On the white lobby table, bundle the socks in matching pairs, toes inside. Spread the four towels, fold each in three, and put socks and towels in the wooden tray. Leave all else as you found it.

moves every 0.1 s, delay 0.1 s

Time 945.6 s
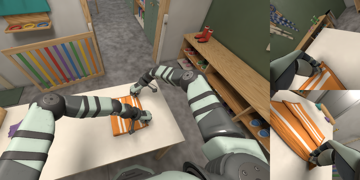C553 R500669366499600501403499477000t512532605i517543606m504544606r490539602e552583320 L514669319506600502404506472000t512469605i518457606m502459605r489461602e434580292 E485552

R485481493504500493500 L485481494501500495500
R487485495504500494500 L486485495501500495500
R488487496504500494500 L487488496501500496500
R489489496504500494500 L487490495501500496500
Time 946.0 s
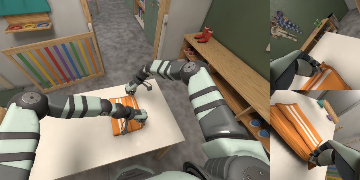C552 R494661365509599508403511477000t512532605i517543606m504544606r490539602e549572321 L508662318514599504405515472000t512469605i518457606m502459605r489461602e423576290 E485552

R490489495504501495500 L488490495501500495500
R490490495504501495500 L488489495501500495500
R489490495505500494500 L487490495501500495500
R486493494505500494500e483495498 L484494494502500494500
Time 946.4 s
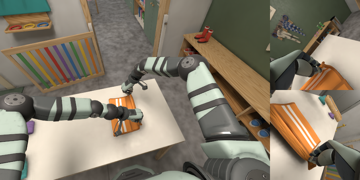C552 R491657364516598512404519479000t512532605i517543606m504544606r490539602e546568320 L504658317520598506406520472000t512469605i518457606m502459605r489461602e417575288 E485552

R483497493505501493500e480500498 L480498493502500493500
R481500493506501493500e476500497 L478500493502500492500e473513484
R481501493506501493500 L479500493503500492500e475513483
R485503494504501495500 L483503494502500494500e481511486
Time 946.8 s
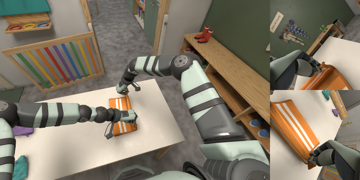C552 R484656362526595520406529481000t512532605i517543606m504544606r490539602e538566320 L496656314529595508409530473000t512468605i518457606m502459605r489461602e406577282 E485552

R488503495503501496500 L487505495501501496500
R490505496503501497500 L489506496501500496500
R491506496503501497500 L490506496501500496500
R491506496503501497500 L490506496501500496500
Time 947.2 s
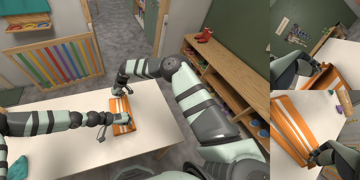C552 R479658360533591524408537485000t512532605i517543606m504544606r490539602e531566318 L490658313536593511411538474000t512468605i518457606m502459605r489461602e400581277 E485552

R490506496503501497500 L489506496501500497500
R492507496502500497500 L490506497501500497500
R494507497501500498500 L493508497501500498500
R495508497501500499500 L495508497
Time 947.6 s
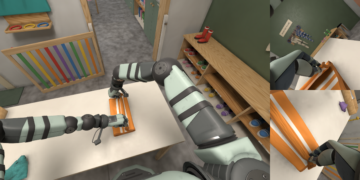C552 R475661359537589527410541487000t512532605i517543606m504544606r490539602e525568316 L486661312541590512413543474000t512468605i518457606m502459605r489461602e397584274 E485552

R496508497501500499500 L495508498501500499500
R496508498502501499500 L494508498500500498500
R495507497 L494508497
R497505498 L497505498
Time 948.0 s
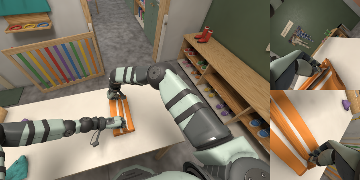C552 R472665358539588528411544488000t512533605i517543606m504544606r490539602e520572315 L482665311543589513414545475000t512468605i518457606m502459605r489461602e395588272 E485552

R500501499 L500501499501500500500
hold
hold
hold
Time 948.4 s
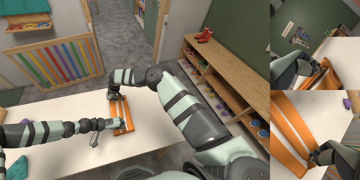C552 R471666358539588529411544488000t512533605i517543606m504544606r490539602e520572315 L482666311544589513415546475000t512468605i518457606m502459605r489461602e395588272 E485552

hold
R502500499 L502500499
R503500500
L502499499
hold
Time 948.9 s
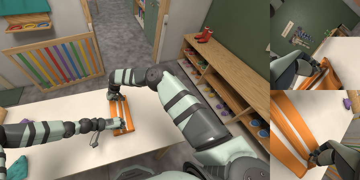C552 R472666358539588529411544488000t512533605i517543606m504544606r490539602e520572315 L482666311544589513415546475000t512468605i518457606m502459605r489461602e395588272 E485552

hold
hold
R501499499500500499500t504528486i499485493m500493496r499502500 Lt504473487i498516492m502506496r500498501
Rt502509495i500502499m500505499r498512502 Lt502491496i499501499m500493500r499490502
R500499499499500500500t500487499i500518500m500518500r498527502 L500499499t501513500i500483501m501480501r499479501
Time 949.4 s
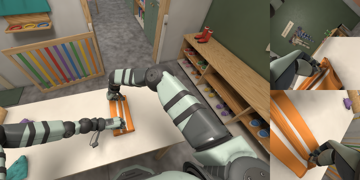C552 R472666358540587528411544488000t512533605i517544606m503544606r489540602e520572315 L482666311544589513415546475000t512468605i518456606m503458605r489460603e395588272 E485552

R500498499t500478500i501523500m500521500r500523500 Lt501522500i499481500m501475501r500472500
Rt500474500i500519499 L500499499t501525500i499477498m501480499r500481499
R500498498499500500500t500485500i500511499m500510499r502506498 L500499499t500514500i500487498m501490499r502491499
Rt500495500m500505500r501505499 L500498499t500505500i500494499m500497499r501497499
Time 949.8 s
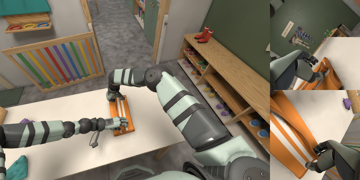C552 R471665358540588527411544488039t512513604i518565606m503564605r489564603e519573314 L482666310544589513415546475041t513487604i517435606m503433605r488434603e395588272 E485552

Ri500501500 L500498499
R500498499499500501500m500501500 L500498499499500501500t500499500
R500496499498499503500 L499497499499500503500i500501500
R500495499497499503500 L500496499499500504500
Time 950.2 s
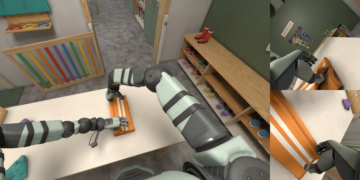C552 R471665358539588526411543487044t512511605i518568605m503568605r490568602e519573314 L481665310543590512414545475045t513489605i517432605m503432605r489432602e395587272 E485552

R500496499497499503500 L500496499499500504500
R499496498498499504500 L499496498499500504500
R500495499498500504500 L499495498499500505500
R500488499495499507500 L500489499498500508500
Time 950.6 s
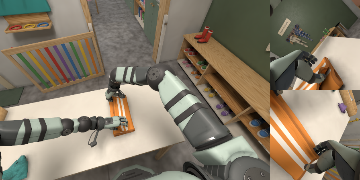C552 R470663358534591523409538484044t512511605i518567605m503568605r490568602e521572315 L481664310538592511412539474044t513489604i517433605m503432605r489432602e395584272 E485552

R500481499492499511500 L501482499496500512500
R502477500491499512500 L501478499496500514500e507469507
R502479499492498511500 L501479499496500513500e508472506
R501486499495499508500 L500486499498500508500e506481504
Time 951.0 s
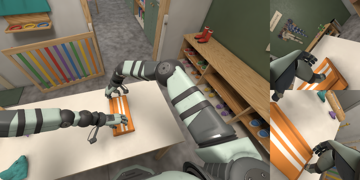C552 R469656358520597513405522480044t512511605i518567605m503568605r490568602e528570318 L480657310522597506407523473044t513489604i517433605m503432605r489432602e397573275 E485552

hold
hold
L500500499500500500500
hold
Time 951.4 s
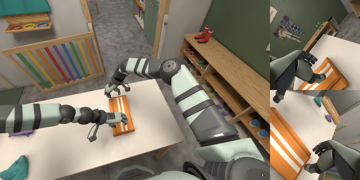C552 R469654358515598511404517478044t512511605i518567605m503568605r490568602e532569319 L480654310517598505406518472044t513489604i517433605m503432605r489432602e398568276 E485552

hold
hold
hold
hold
R497506498498501502500t500504500i500497500m500497500r500496500 L497507498500501501500t500496500i500503500m500503500r500504500
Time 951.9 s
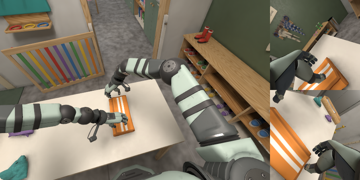C552 R469654358515598511404517478044t512511605i518567605m503568605r490568602e531569319 L480654310517598505406518472044t513489604i517433605m503432605r489432602e398568276 E485552

R494514496496502505500t500505500i500495500m500495500r500495500 L494515498499502502500t500495500i500505500m500505500
R493519496496503506500t500502500i500499500m500499500 L492519498499502503500t500499500i501500500m500500501r500504500
R493518497496504506500t501509499i500496500m500498500 L493519498499502503500t500492499i500504500m500502500
R493518496496504506500t500501500i500499500 L492518498500502503500t500499500i500501500
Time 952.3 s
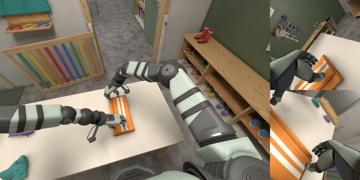C552 R467659357510599506403511480037t512514605i518564605m503564605r490564602e531575319 L477660309515599504405515474038t513486604i518436605m503435605r489436602e399570276 E485552

R494517496496503506500t500504500i500497500m500498500 L493517498500502503500t500496499i500503500m500503499
R496515497t500498500i501500500 L496516498t500502500i500501500m500502500
R499513498i501500500 L499514498i500500501m500501500
R501508498i500501500 L500508499500501500500i500499500
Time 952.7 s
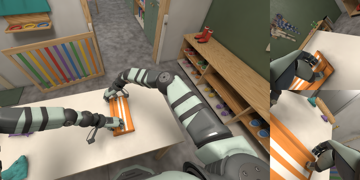C552 R463667356503600501401503484032t513518605i518562605m503563605r490563602e530583318 L474667309511599503403512477033t513482604i518438605m503437605r489437602e400574278 E485552

hold
L501499499500500500500
L501499499
R501499499
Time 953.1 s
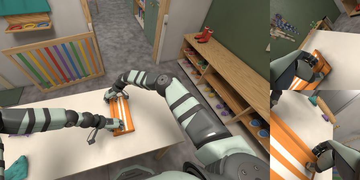C552 R464669356503600501401503484034t513516604i518563605m503563605r490563602e530585318 L474669308511599503403512477035t513484604i518437605m503437605r489437602e401575278 E485552

R500501499 L500502500
R500503499 L501504500
R501504499 L501505499
R501504499 L501504499
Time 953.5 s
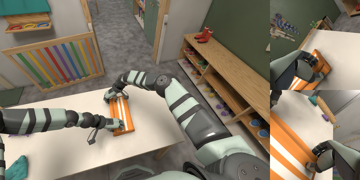C552 R463670356503600501401503484034t513516604i518563605m503563605r490563602e529586317 L474670309511599503403512477035t513484604i518437605m503437605r489437602e401576278 E485552

R501504499 L500504499
R501505498 L500505499
hold
Lt500500501i500500501
